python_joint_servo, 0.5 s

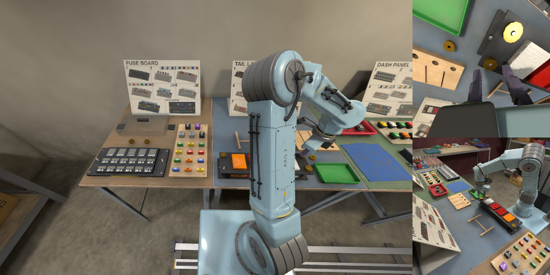R joints -22 36 -80 121 23 71 41, 374 -230 95, 0 1 -100, -63 78 0, 35. Torso joints 430. Base. Camera 18 186 574, 66 1 -76, 2 -100 0
arm.servo_j([-0.377, 0.628, -1.397, 2.112, 0.398, 1.236, 0.712])
arm.gripper.move(0.035)
torso.move(0.430)
base.move(0.000, 0.000, 0.000)

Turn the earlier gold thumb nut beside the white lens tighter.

arm.servo_j([-0.347, 0.650, -1.344, 2.156, 0.474, 1.165, 0.667])
arm.gripper.move(0.014)
